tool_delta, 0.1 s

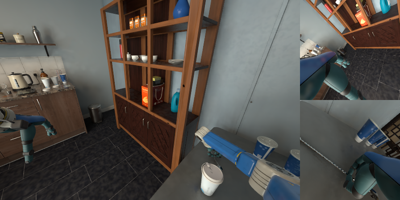R 421 646 523, 0 100 0, 99 0 -13, 0, tips 18 38 106, 20 52 108, 6 45 65. L -368 292 290, 0 100 0, 19 0 -98, 96, tips 15 12 123, 21 -106 124, 4 -106 125. Base. Camera 660, 0 40 91, 100 0 0

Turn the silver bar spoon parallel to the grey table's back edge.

R485535500500500484501t501503499i500497498m500500500 L500500500500500500500 B500500500
